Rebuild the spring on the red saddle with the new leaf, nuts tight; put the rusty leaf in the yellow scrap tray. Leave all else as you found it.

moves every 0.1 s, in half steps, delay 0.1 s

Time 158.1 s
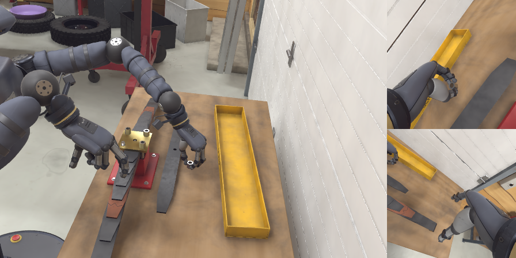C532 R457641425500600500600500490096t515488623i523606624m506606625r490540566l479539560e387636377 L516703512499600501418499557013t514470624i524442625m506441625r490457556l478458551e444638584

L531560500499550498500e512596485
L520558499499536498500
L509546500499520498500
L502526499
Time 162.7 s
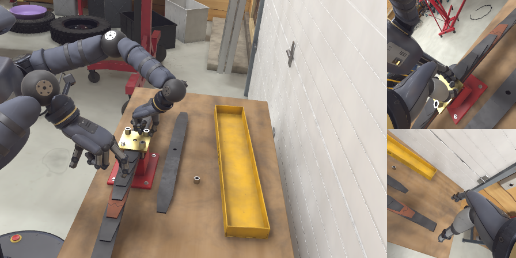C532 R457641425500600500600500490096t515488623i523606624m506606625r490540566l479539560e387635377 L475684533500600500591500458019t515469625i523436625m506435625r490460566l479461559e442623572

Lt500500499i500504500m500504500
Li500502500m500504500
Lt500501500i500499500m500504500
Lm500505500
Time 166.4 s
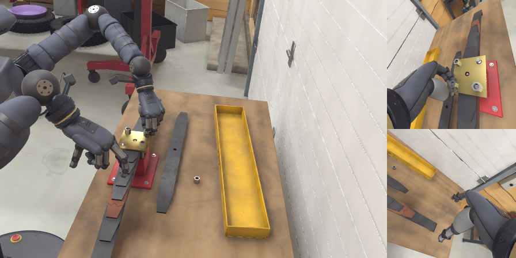C532 R457641425500600500600500490096t515488623i523606624m506606625r490540566l479539560e387635377 L475684534500600500442500581010t516467623i523439625m506443624r490457556l478459551e417611614

L496500497500444500500i499511496
L496500497500444500500e485436447
L496500497502440499500e498468465
L496500497500436500500e512496483
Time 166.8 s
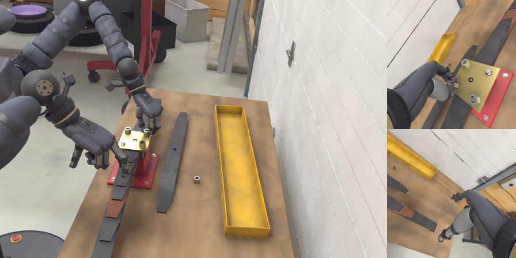C532 R457641425500600500600500490096t515488623i523606624m506606625r490540566l479539560e387635377 L475684534500600500414500550010t515467623i524439625m505443624r490457556l478459551e414598605

L498500496500432500500e525514487
L498500496500422500500e541530484
L499500494502402499500e561544469
L500500496500388500500
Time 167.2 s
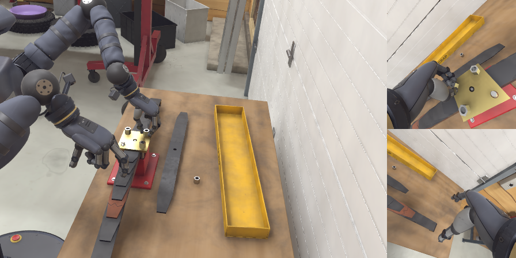C532 R457640425500600500600500490096t515488623i523606624m506606625r490540566l479539560e387635377 L475684534500600500400500494010t515467623i524440625m505443624r490457556l478459551e422604601

L502500495500384500500
L502500495502382499500
L502500495502382499500
L504500496500382500500e532512408
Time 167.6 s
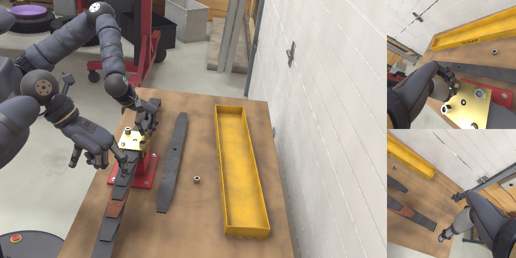C532 R457640425500600500600500490096t515488623i523606624m506606625r490540566l479539560e387635377 L474684533500600500439500421010t515467623i524440625m505443624r490457556l478459551e431604582

L505500497500382500500
L505500497500382500500
L505500497501382502500e526532449
L506500499501396502500
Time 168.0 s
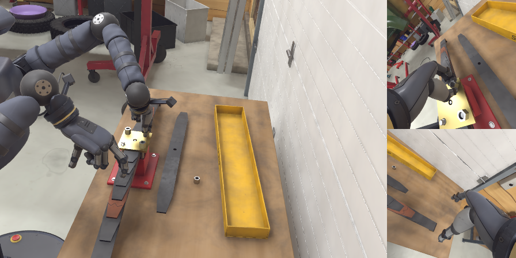C532 R457640425500600500600500490096t515488623i523606624m506606625r490540566l479539560e387635377 L474684533500600500519500402010t515467623i524440625m505443624r490457556l478459551e437609568

L504500500500420500500e499494453
L505500502500450500500e484472450
L504500500501478497500
hold
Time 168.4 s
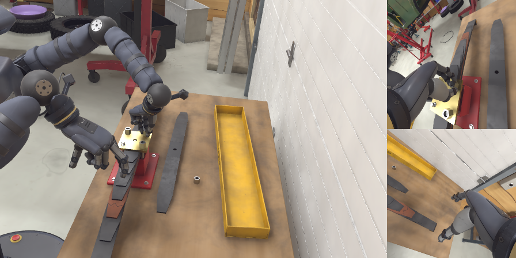C532 R457641425500600500600500490096t515488623i523606624m506606625r490540566l479539560e387635377 L474684532500600500556500417010t515466623i524439625m505443624r490457556l478459551e436607560

L504500503t504485495i497512496m500505498
hold
L505500502500502500500t502492498i499506498m500502499
L505500502500506500500t501500500i501500500m500501500
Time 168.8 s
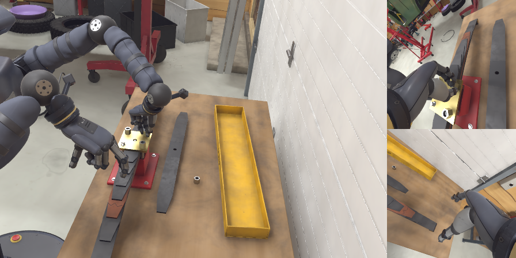C532 R457641425500600500600500490096t515488623i523606624m506606625r490540566l479539560e387635377 L475684533500600500556500417011t515467623i524439625m505442625r490457556l478459551e436607560

L505500502500514500500t500501500i501498500m500499500e503506510
L505500502500522500500t501502500i500497500m500497500
L503502501500536500500t501503500i500497500m500496500
L502500499499552498500t501505500i500496500m500493500r500501502l500501501
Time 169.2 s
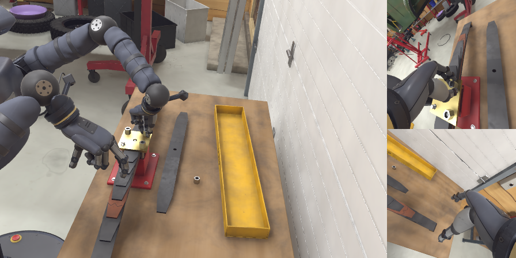C532 R458641425500600500600500490096t515488623i523606624m506606625r490540566l479539560e387635377 L475684533500600500542500409017t515469624i525436625m505438625r490457556l478459551e435607562

L500498500500574500500i500497500m501493500r500503503l501503503e494488532
L498500501500594500500i499498500m501494500r500501505l500502505e498498557
L499500503500608500500t500502501m501498500r500501503e494502572
L499500503500612500500r500500502l500500503
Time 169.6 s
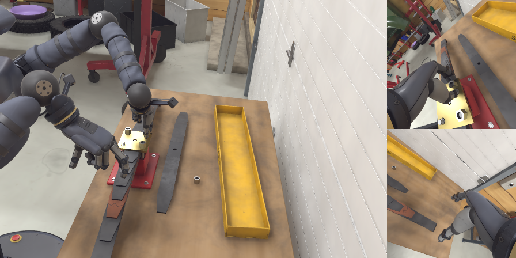C532 R457641425500600500600500490096t515488623i523606624m506606625r490540566l479539560e387635377 L475684533500600500479500402026t515473624i524433625m506431625r490459561l478461555e434606573

L500498500500612500500m500501500r500500502
L497498499500612500500r500500502l501500502e472492586
L498498501499610498500r500500502
L499500503500610500500r500500502l500500502e466516605
